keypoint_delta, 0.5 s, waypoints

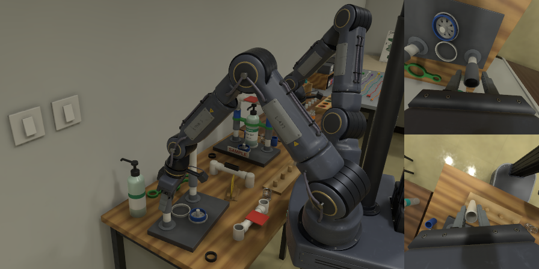R 423 618 1356, 25 97 -2, -10 0 -99, 24. L -103 677 935, -24 97 10, -36 1 -93, 47. Base. Camera 791, 1 43 90, 100 -1 0

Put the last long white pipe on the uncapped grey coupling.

R498464500498499486500499511 L510465497501500493503500502 B500500500
